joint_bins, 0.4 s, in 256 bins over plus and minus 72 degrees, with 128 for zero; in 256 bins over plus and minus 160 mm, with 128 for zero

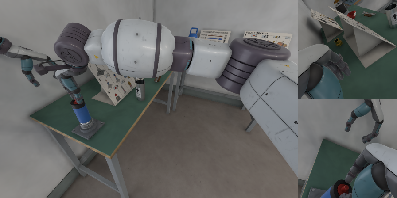R joints 128 5 -85 96 -110 64 -137, 644 337 192, 2 3 -100, 59 81 3, 14, tips 21 34 153, 23 82 155, 9 53 86. L joints -10 107 43 89 112 -53 -17, 758 543 209, -1 0 -100, -91 42 1, 70, tips 21 -13 153, 33 -103 155, 9 -103 155. Torso joints 330. Base. Camera 252 6 494, 80 6 -60, 7 -100 0

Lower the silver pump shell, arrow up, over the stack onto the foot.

131 129 130 129 131 130 128 32 128 128 128 128 129 128 128 128 130 130 131 127 133 126 129 136 166 128 131 127 128 125 128 128 125 128 128 128 128 128
